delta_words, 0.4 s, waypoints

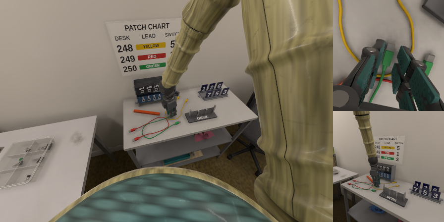R 35 572 512, 15 99 8, 49 0 -87, 23. Camera 610, 0 73 68, 100 0 0

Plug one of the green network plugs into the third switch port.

R left 1 down 18 tipaway 0
